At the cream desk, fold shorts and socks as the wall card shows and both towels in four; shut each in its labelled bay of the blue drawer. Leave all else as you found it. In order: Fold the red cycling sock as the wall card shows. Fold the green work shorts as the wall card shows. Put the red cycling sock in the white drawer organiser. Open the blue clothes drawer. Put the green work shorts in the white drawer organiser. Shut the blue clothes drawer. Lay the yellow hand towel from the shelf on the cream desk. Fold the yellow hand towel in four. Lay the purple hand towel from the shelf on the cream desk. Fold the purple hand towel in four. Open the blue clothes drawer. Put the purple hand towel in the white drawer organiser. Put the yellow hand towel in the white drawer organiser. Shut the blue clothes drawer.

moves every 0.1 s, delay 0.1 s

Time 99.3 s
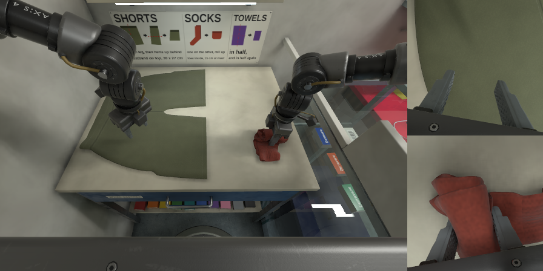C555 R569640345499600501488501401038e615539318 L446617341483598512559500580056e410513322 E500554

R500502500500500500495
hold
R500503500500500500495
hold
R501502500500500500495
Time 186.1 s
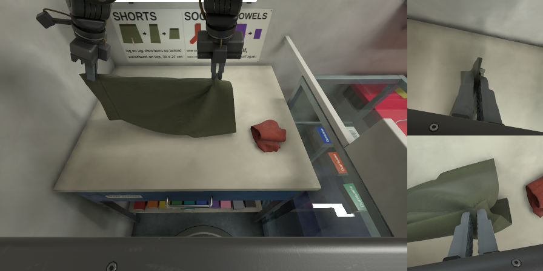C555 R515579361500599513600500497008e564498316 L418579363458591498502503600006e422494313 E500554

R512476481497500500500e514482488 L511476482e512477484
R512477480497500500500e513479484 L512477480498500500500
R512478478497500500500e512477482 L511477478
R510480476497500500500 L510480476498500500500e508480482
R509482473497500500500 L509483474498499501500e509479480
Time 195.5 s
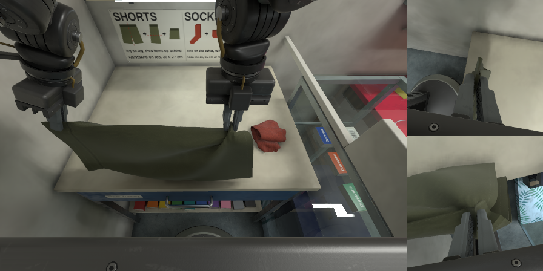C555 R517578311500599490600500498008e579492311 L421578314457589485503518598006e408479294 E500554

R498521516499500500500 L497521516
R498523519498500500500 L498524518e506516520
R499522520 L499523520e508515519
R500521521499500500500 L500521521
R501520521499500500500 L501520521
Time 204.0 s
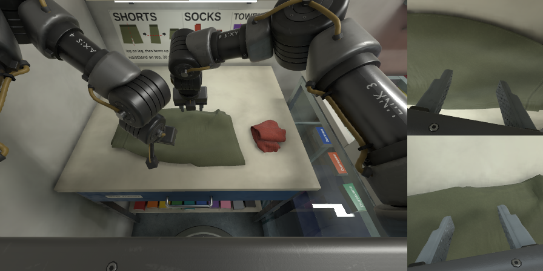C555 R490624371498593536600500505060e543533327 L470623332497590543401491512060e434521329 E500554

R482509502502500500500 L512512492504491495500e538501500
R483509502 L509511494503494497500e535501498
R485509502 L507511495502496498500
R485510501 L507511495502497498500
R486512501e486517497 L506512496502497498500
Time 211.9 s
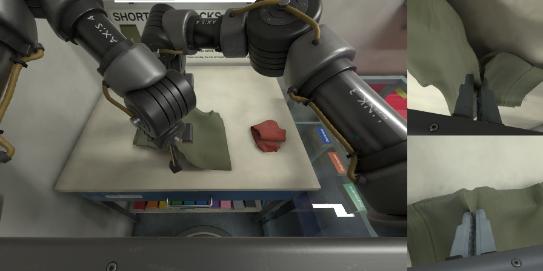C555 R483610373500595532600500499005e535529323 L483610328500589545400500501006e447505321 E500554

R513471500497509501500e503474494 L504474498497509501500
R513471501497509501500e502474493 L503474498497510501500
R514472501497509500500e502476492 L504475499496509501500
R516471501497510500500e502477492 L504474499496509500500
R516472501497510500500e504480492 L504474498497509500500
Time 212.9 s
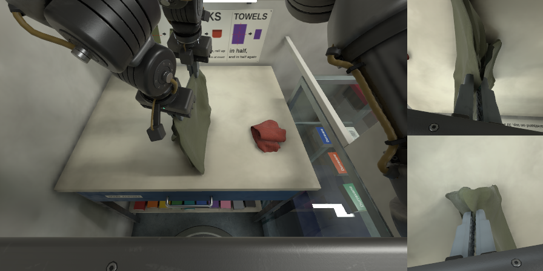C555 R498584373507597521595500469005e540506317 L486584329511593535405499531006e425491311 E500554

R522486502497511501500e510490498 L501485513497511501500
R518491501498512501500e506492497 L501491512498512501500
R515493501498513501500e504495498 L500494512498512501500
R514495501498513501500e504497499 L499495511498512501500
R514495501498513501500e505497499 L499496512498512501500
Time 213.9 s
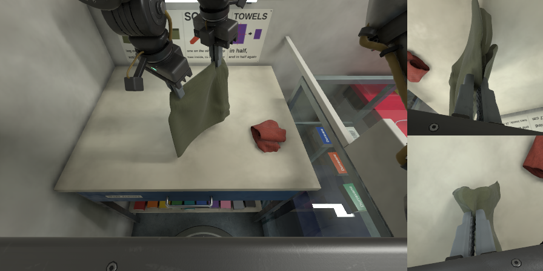C555 R515576374509599511574500433005e547502316 L487577341518596522426499567006e416494312 E500554

R515499499498513501500e510497499 L499498512498512501500
R515498499499513501500e511495499 L499499512498513502500
R516498498499513501500e512496500 L500499512498513502500
R515499498498513502500e513499502 L501498512499513502500
R513500498499513502500e513498501 L501499514500513501500
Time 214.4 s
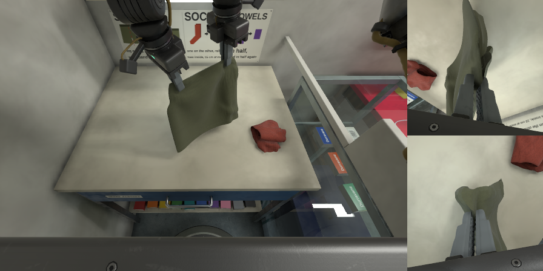C555 R523576374509599506557500418005e552501317 L487577348520597514442500582006e417496314 E500554

R510500498501513502500e513495499 L500499516501513501500
R507500497502513501500 L499500517502514502500
R507499497502514501500 L500499517502514502500
R507499497502514501500 L501500517503514502500
R508500497502514502500 L502501518502514501500
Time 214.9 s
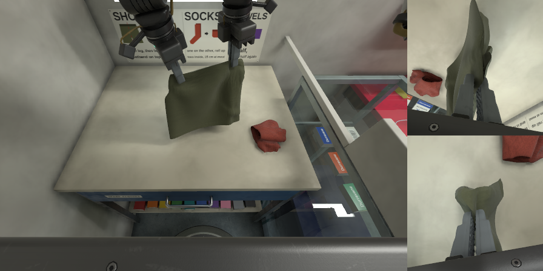C555 R527576373508599506537503407005e558499317 L487576356520597512463497593006e421496315 E500554

R508501497502514502500e515497500 L502502518502514502500
R507501497502514502500e513494498 L502501518502513502500
R507500497502514501500e510496498 L501501517503513502500
R507500496502514501500e513498498 L501501516503514501500
R507500496502514502500 L501502517502514501500
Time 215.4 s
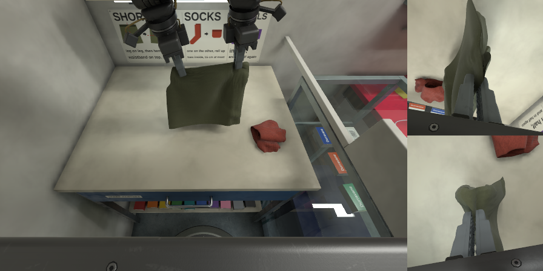C555 R531577371508599508511507401004e565498316 L488577366521597511488491599006e426497317 E500554

R506500498502512502500 L501502516502513501500
R505500499502508501500 L501501511502508501500
R503500499501504500500 L500500504501504501500
L499499500
hold
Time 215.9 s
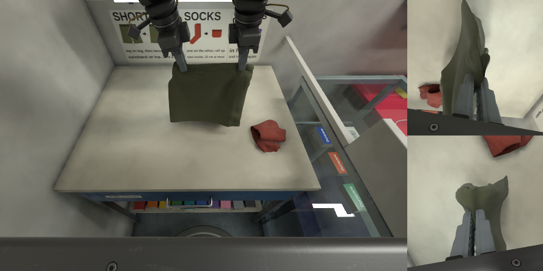C555 R533577370507599510499510400004e568498316 L488578370521597510501490599006e430498317 E500554

hold
hold
hold
hold
hold
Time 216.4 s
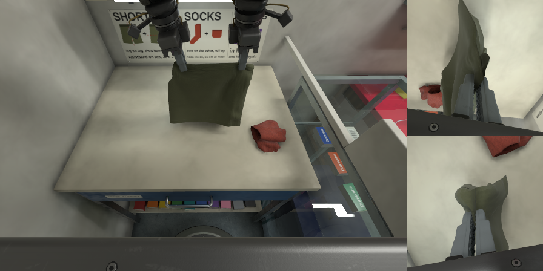C555 R533577370507599510499510400004e568498316 L488578370521597510501490599006e430498317 E500554

hold
hold
hold
hold
hold
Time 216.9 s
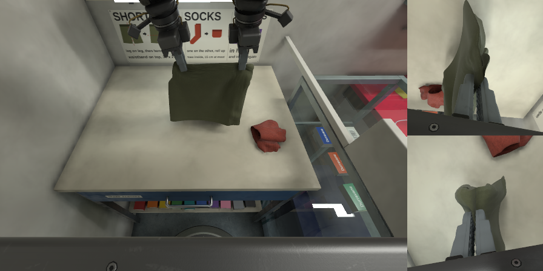C555 R533577370507599510499510400004e568498316 L488578370521597510501490599006e430498317 E500554

hold
hold
hold
hold
hold
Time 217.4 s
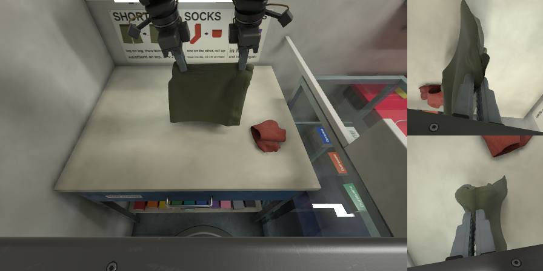C555 R533577370507599510499510400004e568498316 L488578370521597510501490599006e430498317 E500554

hold
hold
hold
hold
hold
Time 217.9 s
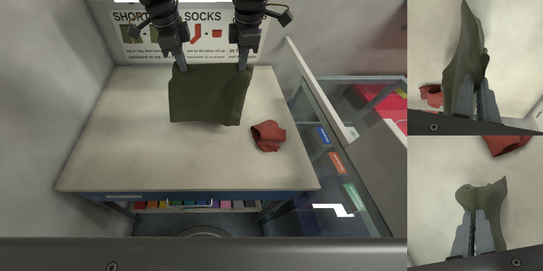C555 R533577370507599510499510400004e568498316 L488578370521597510501490599006e430498317 E500554

hold
hold
hold
hold
R500501504503500500500 L499501504503500500500
R499502508506500500500 L498502509507500500500
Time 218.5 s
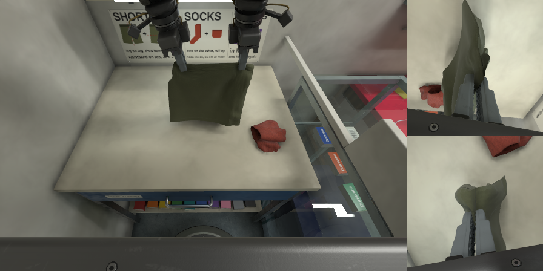C555 R533578371507599511499511401004e568498316 L488578371521597511500488599006e429498318 E500554

R499503511509500500500 L497503511509500500500
R499503511509500500500 L497503512509500500500
R500504510509500500500 L498504511509500500500
R499506509509500500500 L498506509509500501500
R499510502508500500500 L498509502507500501500
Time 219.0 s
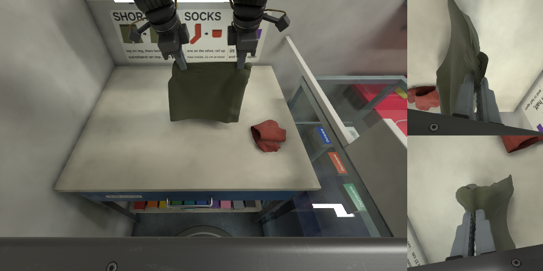C555 R532580376508597525500525403004e571500317 L488580376521594525500474597006e427499318 E500554

R500512495507500500500 L498512495506500500500
R500512489506500500500 L499513490506500500500
R500512486505500500500 L499513487505500500500
R501512484504500500500 L499512484504500500500
R501512482 L499512482
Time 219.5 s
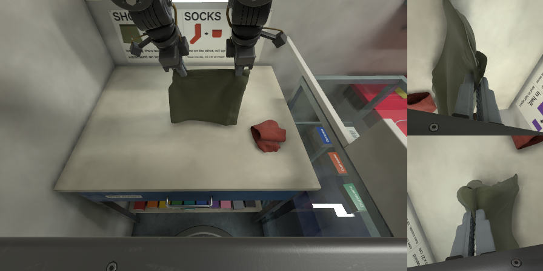C555 R532586371508594534500534406004e576501318 L487586372522592534500466594006e422501318 E500554

R500511480502500500500 L499511480502500501500
R500510479 L499511479502500501500e499497498
R501510479502500500500 L499510479
R501510479e502498499 L499510479501500500500
R500512479 L499512479
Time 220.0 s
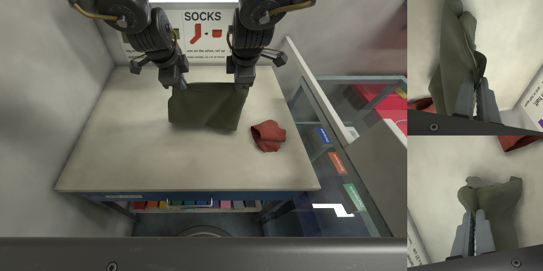C555 R532592362508593537500537407004e578502318 L487591362522591536500463593006e420501318 E500554

R500513478499500500500 L499515478
R500515478498500500500 L499517479499500501500
R500516479498500500500 L499517480498500501500
R500518479498500500500 L499517480
R500518479498500500500 L499518479498500500500
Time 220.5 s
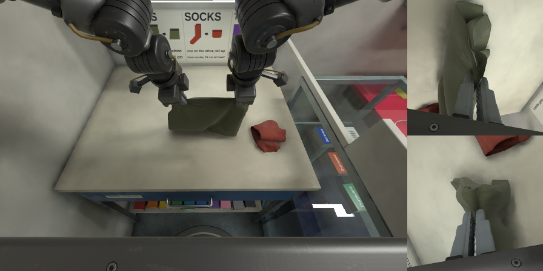C555 R532598352508593535500535406004e578504319 L487598353522591535500464593006e420503319 E500554

R500518480498500500500 L499518479498500500500
R500518480 L499518480498500501500
R501518480498500500500 L499519481498500501500
R501518480e493507504 L500519481e508507505
R500518480498500500500 L499518480498500500500
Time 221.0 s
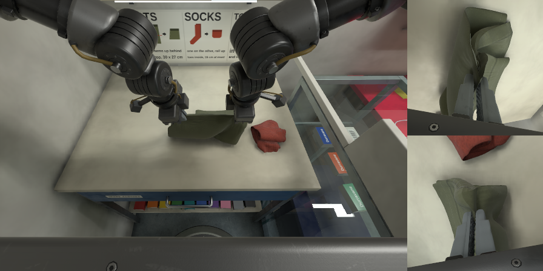C555 R531608342507594532500532405004e576508322 L487608342522592532500467594006e422508322 E500554

R500518479498500500500 L499518479
R500517480498500500500 L499517480498500500500
R501517480497500500500 L499517480497500501500
R500517480497500500500 L499517481
R500518479497500500500 L499518480497500501500
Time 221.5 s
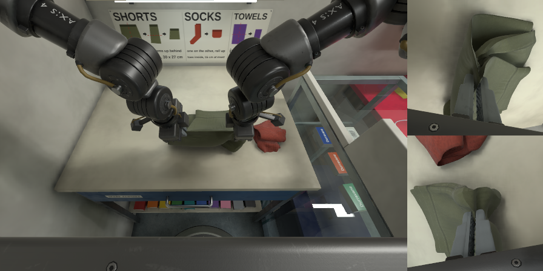C555 R531617332507596529500529404004e573513324 L487617332521593529500471596006e426512325 E500554

R500518479497500500500 L499518480
R500517480 L499518480497500500500
R501517479497500500500 L499517479497500500500e511512505
R501517478497500500500 L500517479497500500500e512512505
R501516478497500499500 L500516479498500501500e515511505
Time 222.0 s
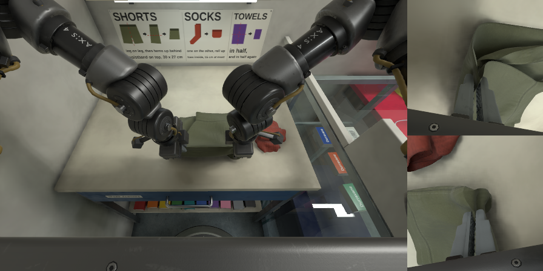C555 R531625322507597525499525403004e568520327 L486626323522595524500475597006e431519328 E500554

R500515478497500499500 L499515479497500501500e512513505
R500512481497500500500 L499512482e511509504
R500510485497500500500 L499509486497500500500
R501508487497500500500 L500508487497500500500
R501507487497500500500 L500507488497500501500
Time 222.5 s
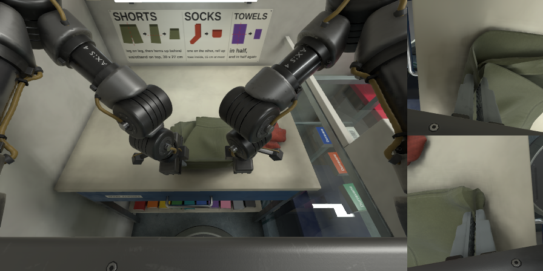C555 R531631314507598521500521402004e563525328 L486631314522596520500479598006e435524330 E500554

R500507487497500500500 L499507488497500501500
R500507488497500500500 L499506489
R501505491 L499504492
R501503495 L499502496499500500500
hold
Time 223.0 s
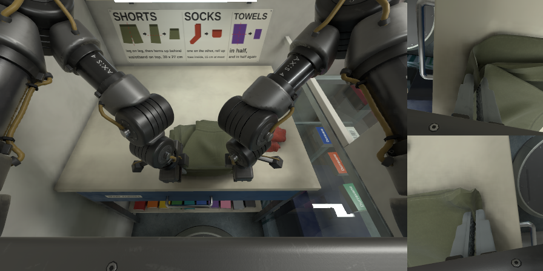C555 R531633310507598518499518402005e562528329 L486634310521596518500482598006e437526330 E500554

hold
hold
hold
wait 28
R501500496499500499540 L500499498500500501540
R501500493499500499540 L500499495500500501540
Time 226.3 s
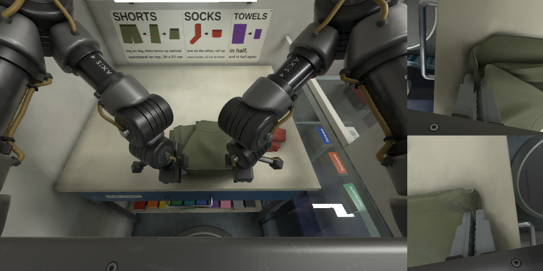C555 R531633310507598518499518402005e562528329 L486634310522596517500482598006e437526330 E500554

R500498491499499500540e493495498 L500497492500500500539
R500497490499500500540 L500496491
R500493491500500500528 L500493491500500500500
R500490492 L500490492
R500486494 L499485494
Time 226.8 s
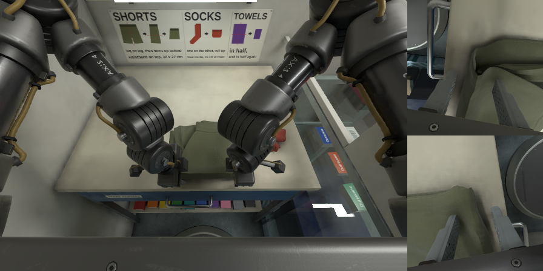C555 R531631306507598517500517402050e558524328 L486632306521596517500482598050e441523329 E500554

R501483497 L499482497
R501480500 L497481500e496473491
R504480503 L494481503499500501500e502458483
R511477508498501501500 L489478507499501503500e495455480
R521474513496502502500 L483476511498502505500e482461480
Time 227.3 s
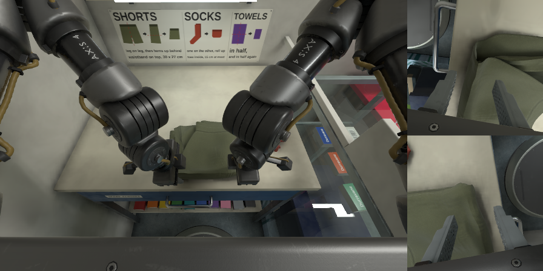C555 R532622305507598517500517401050e564515325 L484623306520596517500483598050e441507323 E500554

R529478518495503502500 L476481514498502506500
R533487521494503502500 L472487517497502506500
R536494523494503502500 L469492519497502507500e459500496
R537497523495503502500 L468495520497502507500e461505497
R537499522495503502500 L469497519498502507500e465508498
